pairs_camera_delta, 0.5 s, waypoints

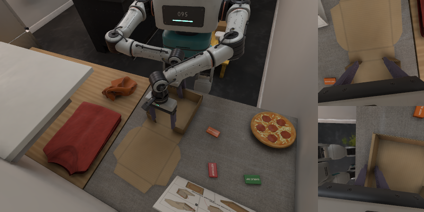R 130 -68 951, 21 55 81, -50 77 -40, 28. L 21 76 822, 9 64 76, -85 -35 39, 97. Base. Camera 770, -11 -58 -81

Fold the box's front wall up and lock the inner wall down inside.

R: position x=+2 y=+0 z=+0 rotation rx=-0.1 ry=+0.1 rz=-0.1 grip=-28 | L: position x=+2 y=+5 z=+11 rotation rx=+1.0 ry=-0.5 rz=+0.4 grip=+1 | base forward=+0 left=+0 turn_left=+0.0
